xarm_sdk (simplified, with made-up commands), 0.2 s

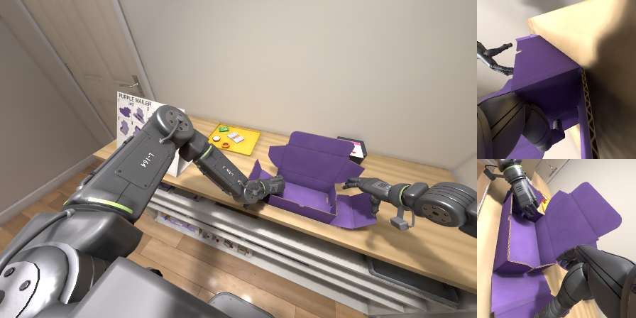R 531 -228 115, 20 -3 -98, 68 72 12, 81, tips 13 -15 101, 18 88 104, 4 85 105, -10 86 102, -24 86 87. L 570 35 40, 89 10 -45, -12 99 0, 0, tips 13 -31 91, 16 -42 92, 5 -38 52, -8 -36 47, -18 -35 43. Base. Camera 128 28 567, 67 26 -70, 37 -93 0
right.set_servo_cartesian([531.1, -228.0, 114.7, 173.2, 9.7, 135.6])
right.set_gripper_position(850)
right.move_thumb(12.6, -15.3, 100.8)
right.move_index(17.8, 87.7, 104.2)
right.move_middle(3.8, 85.1, 104.9)
right.move_ring(-10.3, 85.8, 101.9)
right.move_little(-23.6, 85.7, 86.9)
left.set_servo_cartesian([569.6, 35.4, 39.8, -180.0, 63.1, -173.4])
left.set_gripper_position(0)
left.move_thumb(13.1, -30.8, 90.6)
left.move_index(16.0, -42.1, 91.8)
left.move_middle(5.3, -37.8, 52.5)
left.move_ring(-8.4, -35.8, 47.1)
left.move_little(-18.5, -34.9, 42.6)
base.move(0.0, 0.0, 0.0)

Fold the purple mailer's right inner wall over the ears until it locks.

right.set_servo_cartesian([542.7, -264.8, 105.6, 164.4, 17.0, 143.7])
right.set_gripper_position(791)
right.move_thumb(12.6, -9.3, 103.8)
right.move_index(17.8, 80.2, 105.7)
right.move_middle(3.8, 73.1, 104.9)
right.move_ring(-10.3, 74.8, 101.9)
right.move_little(-23.7, 79.7, 90.2)
left.set_servo_cartesian([570.1, 36.5, 34.1, -180.2, 63.8, -173.5])
left.move_thumb(18.1, -50.7, 77.1)
left.move_index(21.2, -23.8, 75.5)
left.move_middle(5.2, -37.8, 52.4)
left.move_ring(-8.4, -35.9, 47.0)
left.move_little(-18.2, -35.0, 42.6)
